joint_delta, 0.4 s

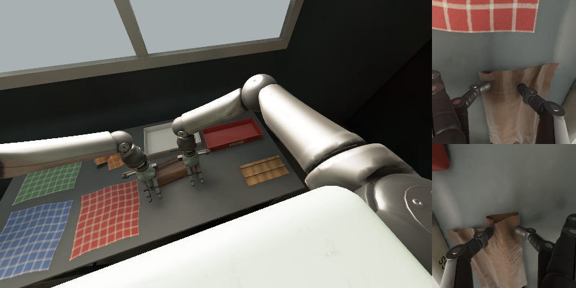R joints 85 7 -120 83 -59 -2 -12, 501 -18 845, 1 0 -100, -100 1 -1, 37, tips 0 -28 145, 23 103 129, 0 27 146, -23 98 133. L joints 86 33 -120 97 -57 -7 -27, 493 187 843, 1 -1 -100, 100 0 1, 47, tips 0 34 145, 23 -103 129, 0 -32 147, -23 -103 129. Torso joints 829. Base. Head -18 54. Camera 126 -22 1546, 56 -18 -81, -31 -95 0

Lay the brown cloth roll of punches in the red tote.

R493497497491505498495501t500500500i500500500m500500500r500506494 L492496498491506498495501t500500500i500500500m500500500r500500500 B500500500
